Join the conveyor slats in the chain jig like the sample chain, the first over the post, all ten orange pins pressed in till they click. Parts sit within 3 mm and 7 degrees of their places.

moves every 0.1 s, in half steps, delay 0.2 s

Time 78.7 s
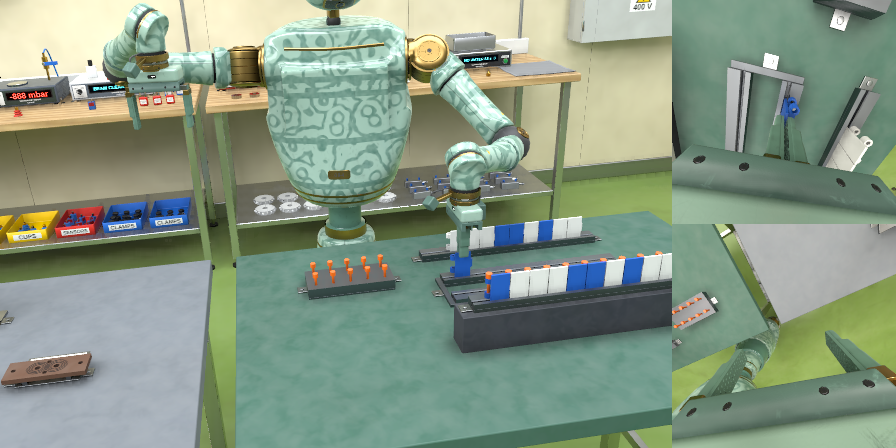C525 R398590598500600500400500505110e362564653 L563664575500600499485501599003e603621634

L476494572
L467500577
L463502572
L466506573
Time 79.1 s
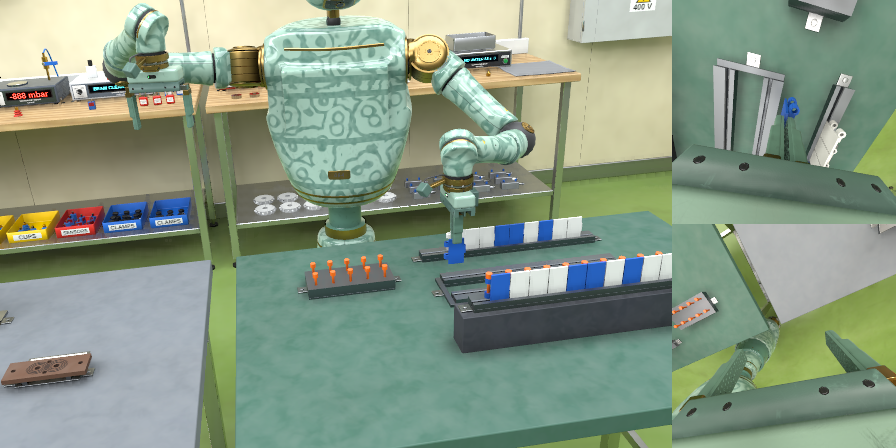C525 R398589598500600500400500505110e362564653 L558662588500600498485502599003e608620639

L475510574e510508528
L483510563
L491506541
L496504520
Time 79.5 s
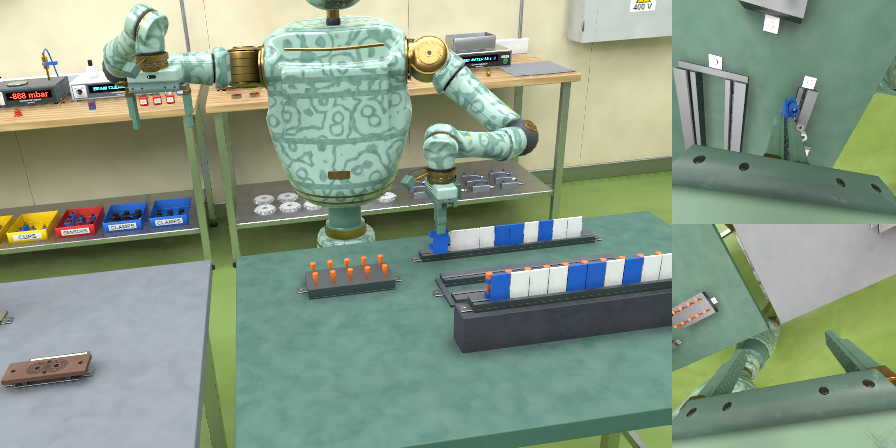C525 R398589598500600500400500505110e362564653 L553664602500600499485501599003e610621645

hold
hold
hold
L500508500502500499500
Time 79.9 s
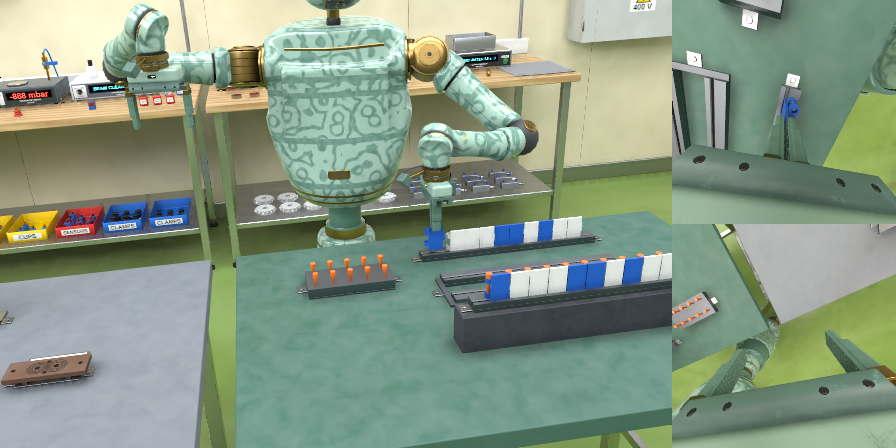C525 R398590598500600500400500505110e362564653 L552664605500600499485501599003e611621646

L500516500
L500520500503500501500
L502518499
L509512501
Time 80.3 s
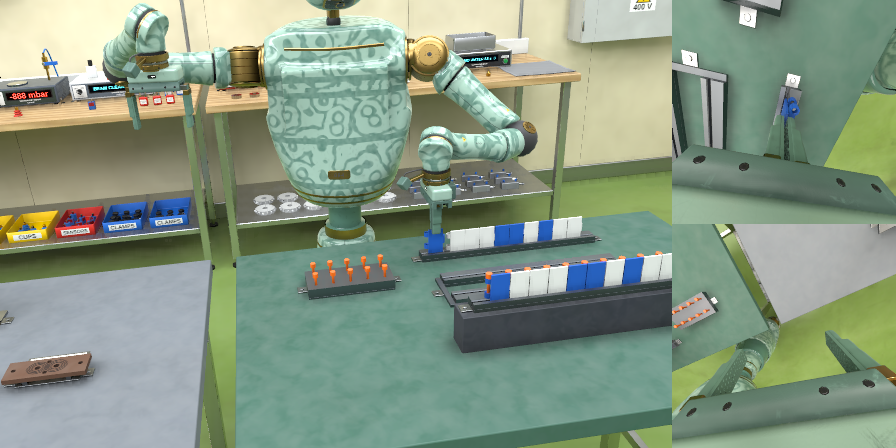C525 R398590598500600500400500505110e362564653 L552667604500600500485500599003e610622646

L516504503
L520502504
L521502506
L514502504
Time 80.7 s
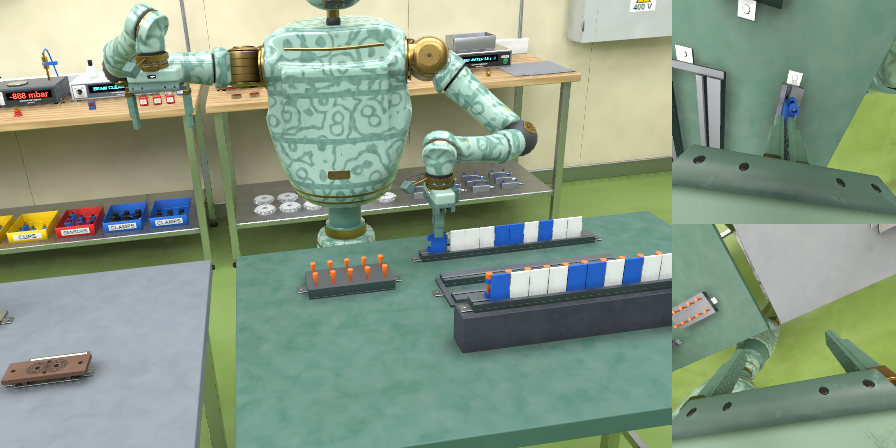C525 R398589598500600500400500505110e362564653 L555669605499600500485499599003e612622649

L507502502500500500513
hold
hold
L500498500
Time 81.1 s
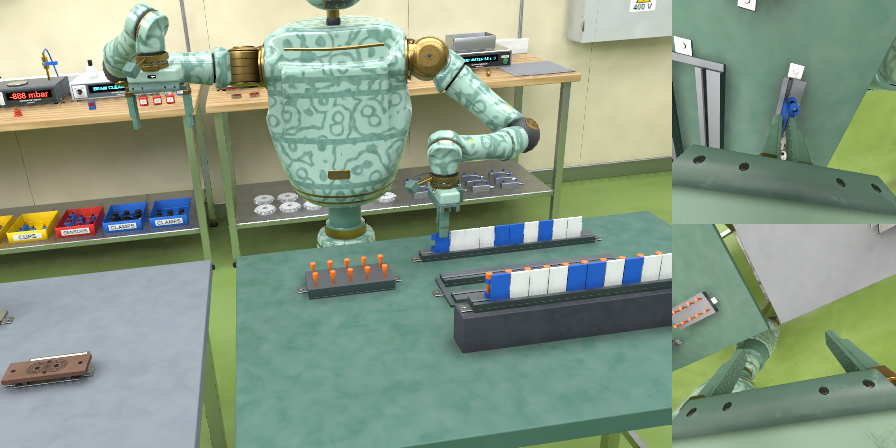C525 R398590598500600500400500505110e362564653 L557669605499600500485500599016e613621650

hold
hold
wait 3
L500484500
L497468499
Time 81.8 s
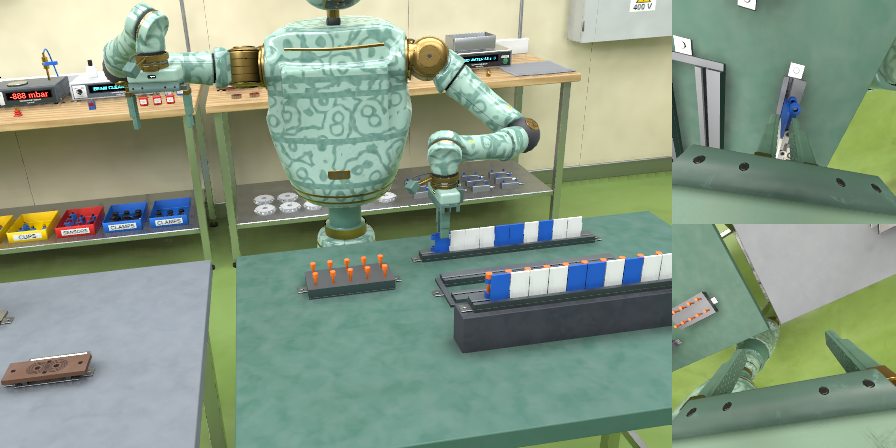C525 R398589598500600500400500505110e362564653 L557669605499600500485499599016e613621650

L483464493500492500500
L465470484500480500500
L445484474500450500500e458512447
L432498468500420500500e446518440
